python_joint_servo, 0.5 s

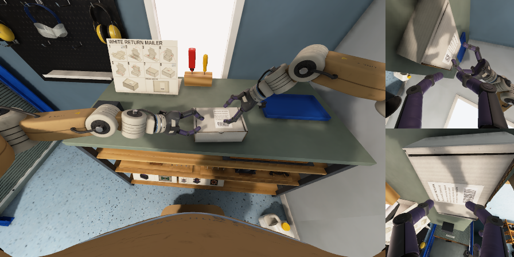R joints 92 36 -93 86 -55 8 -34, 511 -151 118, 24 49 -84, -97 11 -21, 64, tips 0 -41 146, 0 40 146. L joints 73 35 -93 113 -14 -17 -89, 424 -25 146, 36 -84 -42, 39 -27 88, 26, tips 0 21 146, 0 -21 147. Torso joints 518. Base. Head 0 52. Camera 97 0 531, 62 0 -79, 0 -100 0
right.servo_j([1.604, 0.627, -1.620, 1.499, -0.966, 0.148, -0.602])
right.gripper.move(0.064)
right.move_thumb(0.000, -0.041, 0.146)
right.move_index(0.000, 0.040, 0.146)
left.servo_j([1.271, 0.615, -1.626, 1.971, -0.240, -0.293, -1.552])
left.gripper.move(0.026)
left.move_thumb(0.000, 0.021, 0.146)
left.move_index(0.000, -0.021, 0.147)
torso.move(0.518)
base.move(0.000, 0.000, 0.000)
head.move(0.000, 0.901)

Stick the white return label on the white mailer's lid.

right.servo_j([1.675, 0.628, -1.640, 1.513, -0.984, 0.187, -0.564])
right.move_thumb(0.000, -0.040, 0.146)
left.servo_j([1.291, 0.614, -1.655, 1.973, -0.220, -0.293, -1.544])
